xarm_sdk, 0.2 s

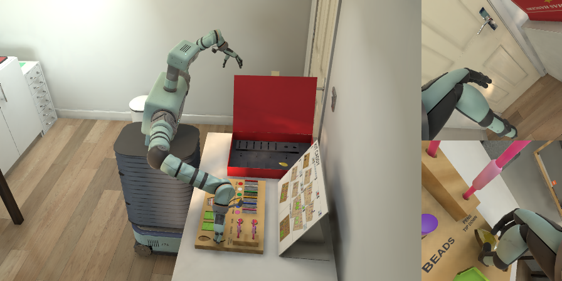R 405 -677 30, -15 0 -99, -2 -100 1, 10, tips 15 23 91, 15 54 91, 5 37 57. L 361 432 247, 0 0 -100, -100 0 0, 81, tips 13 11 103, 18 -89 104, 4 -89 105. Base. Camera 566 -1686 1266, -13 80 -59, 99 14 -4
right.set_servo_cartesian([405.1, -677.1, 30.1, 179.7, 8.8, -1.0])
right.set_gripper_position(103)
right.move_thumb(14.7, 22.8, 90.8)
right.move_index(14.7, 53.8, 91.1)
right.move_middle(5.2, 36.6, 56.5)
left.set_servo_cartesian([360.6, 432.1, 246.7, 179.8, 0.0, -90.1])
left.set_gripper_position(850)
left.move_thumb(13.3, 10.8, 102.8)
left.move_index(18.0, -89.1, 103.9)
left.move_middle(3.9, -89.2, 105.2)
base.move(0.0, 0.0, 0.0)

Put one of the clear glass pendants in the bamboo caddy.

right.set_servo_cartesian([403.7, -676.4, 28.5, 179.5, 6.0, -4.1])
right.set_gripper_position(79)
right.move_thumb(14.6, 24.4, 90.0)
right.move_index(14.9, 50.7, 89.6)
right.move_middle(5.2, 36.6, 56.6)
left.set_servo_cartesian([360.4, 432.1, 246.7, 179.8, 0.0, -90.1])
left.move_thumb(13.2, 10.9, 102.7)
left.move_index(17.2, -89.8, 104.0)
left.move_middle(3.9, -88.8, 105.2)
